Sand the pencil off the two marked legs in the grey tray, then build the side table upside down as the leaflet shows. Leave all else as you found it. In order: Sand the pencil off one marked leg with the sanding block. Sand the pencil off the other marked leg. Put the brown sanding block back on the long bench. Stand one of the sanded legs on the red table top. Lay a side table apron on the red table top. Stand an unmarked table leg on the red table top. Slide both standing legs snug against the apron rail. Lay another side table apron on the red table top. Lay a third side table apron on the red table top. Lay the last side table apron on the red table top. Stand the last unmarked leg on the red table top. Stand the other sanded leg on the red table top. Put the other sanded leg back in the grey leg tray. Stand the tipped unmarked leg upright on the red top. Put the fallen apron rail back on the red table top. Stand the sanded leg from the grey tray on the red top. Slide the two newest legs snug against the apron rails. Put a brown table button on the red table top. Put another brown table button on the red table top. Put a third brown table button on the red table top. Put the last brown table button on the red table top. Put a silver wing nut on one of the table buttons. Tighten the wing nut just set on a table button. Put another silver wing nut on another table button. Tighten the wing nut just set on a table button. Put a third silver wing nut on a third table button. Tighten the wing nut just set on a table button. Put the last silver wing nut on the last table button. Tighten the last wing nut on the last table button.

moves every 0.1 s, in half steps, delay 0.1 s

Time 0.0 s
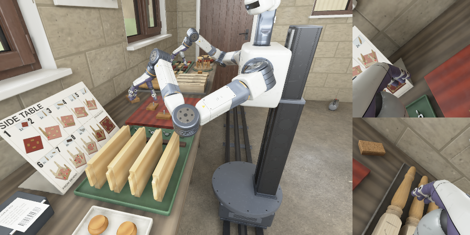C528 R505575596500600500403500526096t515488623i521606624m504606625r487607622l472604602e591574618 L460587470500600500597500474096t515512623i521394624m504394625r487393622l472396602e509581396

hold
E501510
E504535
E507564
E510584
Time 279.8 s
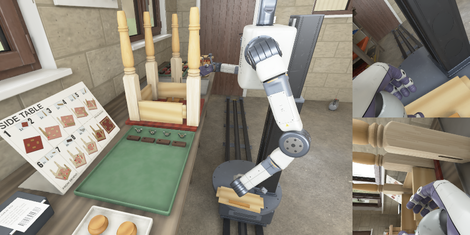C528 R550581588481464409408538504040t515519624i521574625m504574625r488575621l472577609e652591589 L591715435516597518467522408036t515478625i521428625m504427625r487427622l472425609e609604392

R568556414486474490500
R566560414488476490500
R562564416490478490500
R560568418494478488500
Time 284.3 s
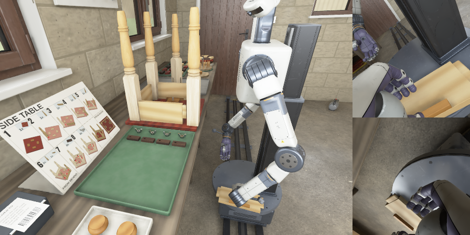C528 R579718512475500403493600502040t515519624i521574625m504574625r488575621l472577609e645628557 L591733435516597518467522408036t515478625i521428625m504427625r487427622l472425609e609622393

L496534502
L496544502
L496544500500502500500
L496540500
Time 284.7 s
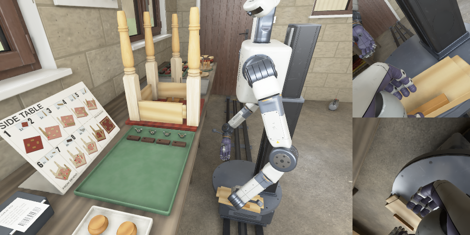C528 R579718512475500403493600502040t515519624i521574625m504574625r488575621l472577609e645628557 L590739435516597518467522408036t515478625i521428625m504427625r487427622l472425609e606625396

L498532500
L500526500
L500522500
L498516500
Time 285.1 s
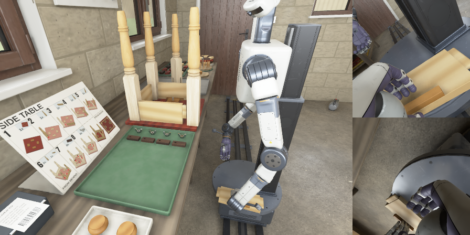C528 R579718512475500403493600502040t515519624i521574625m504574625r488575621l472577609e645628557 L590745435516597518466523409036t515478625i521428625m504427625r487427622l472425609e600629402

hold
hold
Lt500494500i500505500m500505500r500506500l500505500
hold
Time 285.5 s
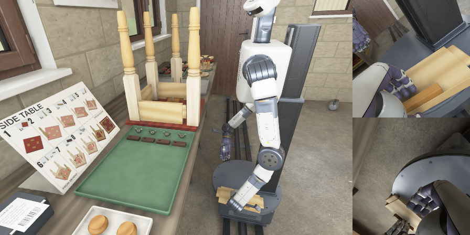C528 R579718512475500403493600502040t515519624i521574625m504574625r488575621l472577609e645628557 L590746435516597518466522409036t515478625i521428625m504428625r487427622l472425609e598630404

Li500505500r500506500l500505500
Lt500495500i500505500m500505500r500506500l500505500
Lt500495500i500505500m500505500r500506500l500505500
Li500505500m500505500r500506500l500505500
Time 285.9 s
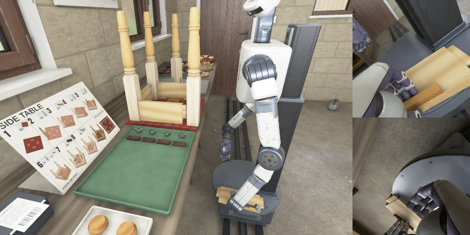C528 R579718512475500403493600502040t515519624i521574625m504574625r488575621l472577609e645628556 L590746435516597518466522409022t515471625i521434625m504434625r487435622l472432609e598630404

Lt500495500i500505500m500505500r500506500l500505500
Lt500495500i500505500m500505500r500506500l500505500
Lt500495500i500505500m500505500r500501499l500505500
L500500500t500498499i500501499m500503500r500502499l500505500
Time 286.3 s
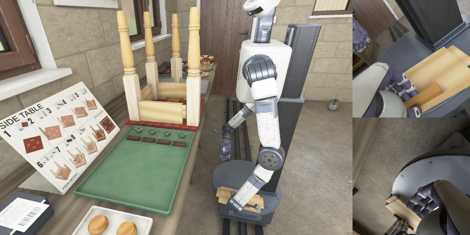C528 R579718512475500403493600502040t515519624i521574625m504574625r488575621l472577609e645628556 L590746435516597518466522409013t515468625i521440626m504440625r487440623l472438609e598630404

Lt501487496i500506498m500502499r501504499l500504500
Lt502476490i499511495m501505497r501504499
Lt503471487i499515494m501507496r501505498
Lt504470487i499516494r501506498
Lm500508496
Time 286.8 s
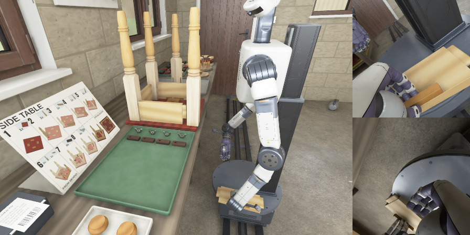C528 R579718512475500403493600502040t515519624i521574625m504574625r488575621l472577609e645628557 L590746435516597518466522409010t515465624i521441625m504440625r488440622l473443609e598630404

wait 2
L500494500
L500488502
L498480506t503472488i499515494m501507497
L496476514
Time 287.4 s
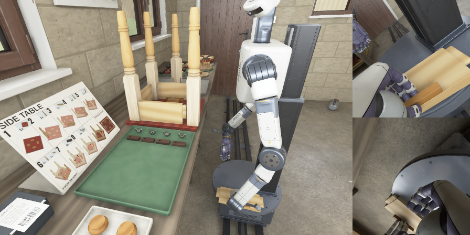C528 R579718512475500403493600502040t515519624i521574625m504574625r488575621l472577609e645628556 L590745435516597517466522409010t516465624i521440626m504440625r488441622l473443609e599630403

L494472524t502474489r500505498
L490470532
L492478524502500500500t500475489i499518493
L496490512
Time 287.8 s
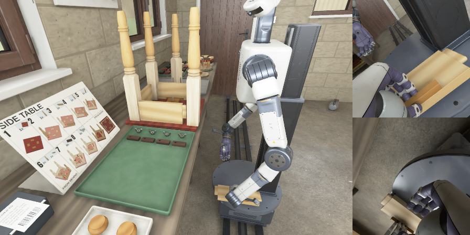C528 R579718512475500403493600502040t515519624i521574625m504574625r488575621l472577609e645628556 L589740440516597517466522409010t517464624i521439626m504440625r488442622l473443609e603628400

hold
hold
hold
L492484512504500500500
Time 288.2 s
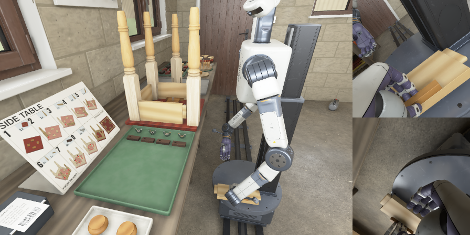C528 R579718512475500403493600502040t515519624i521574625m504574625r488575621l472577609e645628556 L588740440516597518466522409010t517464624i521439626m504440625r487442622l473443609e604628400

L484470526
L474454540506502498500t499475490
L472448546506502498500
L468444550506502498500
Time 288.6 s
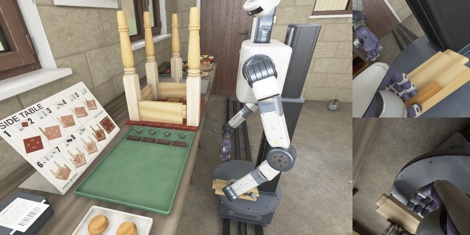C528 R579718512475500403493600502040t515519624i521574625m504574625r488575621l472577609e645628557 L585734446517597520465524409010t517464624i522439626m504440625r487442622l473443609e605627398

L468444550506502498500
L468446554506502498500
L468448558506502498500t498476490
L468454560506502500500
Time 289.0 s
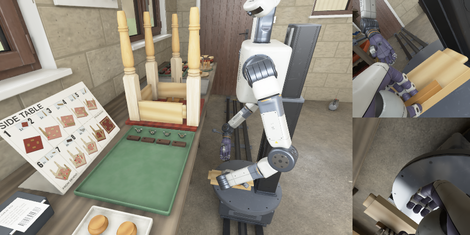C528 R579718512475500403493600502040t515519624i521574625m504574625r488575621l472577609e645628557 L579723456518596522465527411010t517464624i522439626m504440625r487442622l473443609e605626397

L468456562508502500500
L468460562508502498500
L470462560506502498500
L476470548
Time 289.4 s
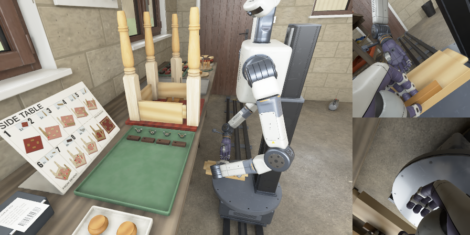C528 R579718512475500403493600502040t515519624i521574625m504574625r488575621l472577609e645628557 L573715468519595525463531412010t517464624i522439626m504440625r487442622l473443609e603627399

L482478536504500500500
L490488518
L496494508504500500500
hold
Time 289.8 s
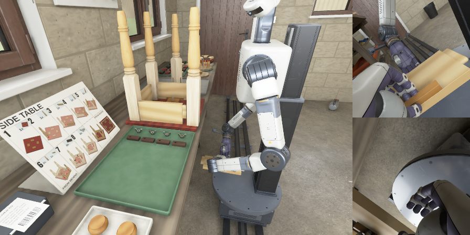C528 R579718512475500403493600502040t515519624i521574625m504574625r488575621l472577609e645628556 L570712474519594527463532413010t517464624i522439626m504440625r487442622l473443609e601629401

L500498500t497476490
hold
R496498490
R492496470502502502500
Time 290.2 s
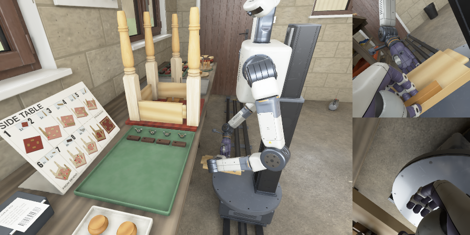C528 R579718512475500403493600502040t515519624i521574625m504574625r488575621l472577609e645628556 L570712474519594527463533413010t516464624i522439626m504440625r487442622l473443609e601629401

R488494454502504502500
R488496446
R486498448
R486500450
